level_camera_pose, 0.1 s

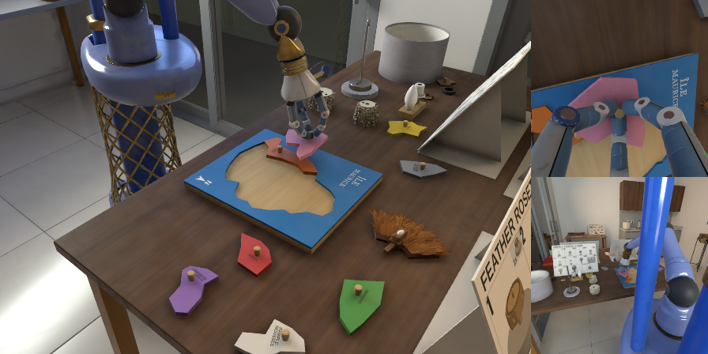R 106 517 904, 27 95 -13, 19 -19 -96, 8, tips 0 -12 146, 10 6 146, -10 5 147. Base. Camera 602, 0 58 81, 100 0 0
R527629476527595487519481404008t500500500i500500500m500500500 B500500500

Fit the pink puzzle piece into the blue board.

R516629469525596487521482404000t500510495i486493492m517492490
